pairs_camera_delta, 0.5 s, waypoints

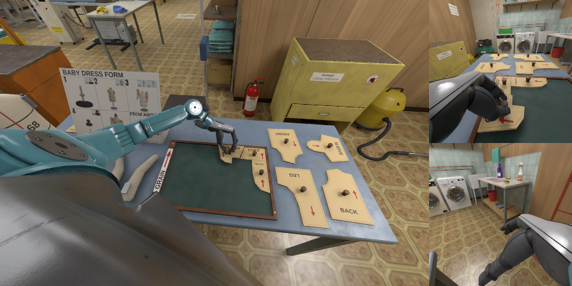R 386 370 313, 53 17 83, 54 68 -49, 96, tips 15 -12 123, 21 106 124, 4 106 125. L 62 29 652, 24 94 25, -93 30 -22, 11, tips 15 -33 125, 21 -60 126, 4 -58 125. Base. Head 38 50. Camera 566, 0 -64 -77

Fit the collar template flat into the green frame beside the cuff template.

L: position x=+0 y=+3 z=+7 rotation rx=+0.4 ry=-1.3 rz=-0.1 grip=-11 thumb thumb_x=+1 thumb_y=-5 thumb_z=-1 index index_x=+0 index_y=+3 index_z=-1 middle middle_x=+0 middle_y=+1 middle_z=+0 | base forward=+0 left=+0 turn_left=+0.0
